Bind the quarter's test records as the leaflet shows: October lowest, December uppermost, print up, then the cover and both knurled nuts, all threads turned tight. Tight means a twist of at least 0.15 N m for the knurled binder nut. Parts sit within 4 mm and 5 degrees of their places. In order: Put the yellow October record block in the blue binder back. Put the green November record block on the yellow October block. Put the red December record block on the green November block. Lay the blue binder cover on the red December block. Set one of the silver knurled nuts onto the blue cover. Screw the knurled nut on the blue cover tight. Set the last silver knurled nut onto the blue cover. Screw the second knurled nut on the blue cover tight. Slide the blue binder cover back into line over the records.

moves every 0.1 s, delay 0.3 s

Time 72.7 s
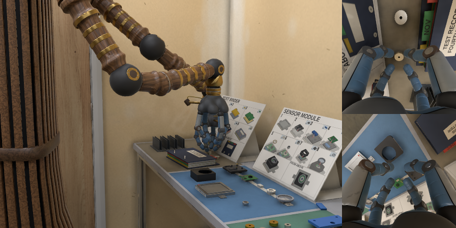C509 R538587666499600501591500542039t500470679i530500679m500529678r470500679e457522600 L544618755500600500460500409039t500530679i530500679m500471679r471500678e475495694

L499508501501500500500
L499509500
L499507499
L499504500
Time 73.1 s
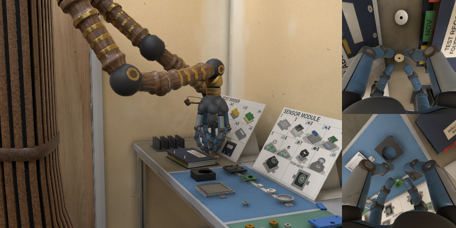C509 R538587666499600501591500542039t500470679i530500679m500529678r470500679e457522600 L544619755500600500460500408039t500530679i530500679m500471679r471500678e475496695

hold
hold
Lt500497500i497500500m500503500r502500501
Lt500491500i492500500m500508500r507500501
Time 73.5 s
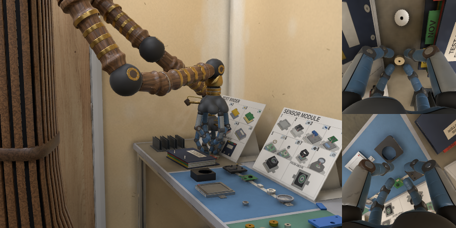C509 R538587666499600501591500542039t500470679i530500679m500529678r470500679e457522600 L544622755500600500460500409039t500530679i530500679m500471679r471500678e475497697

Lt500488500i488500500m500512500r512500500
Lt500498499i497500499m500504499r504500499
L499500500t500494497i490500496m500510496r510500496
Lt500490495i486500493m500515492r514500493
Li485500493m500515493r515500493
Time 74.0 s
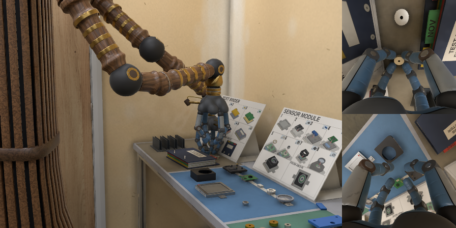C509 R538587666499600501591500542039t500470679i530500679m500529678r470500679e457522600 L544622755500600500460500409022t500520679i522500679m500479679r478500679e475497697

R499499500
Lt500490495
hold
Lm499514493
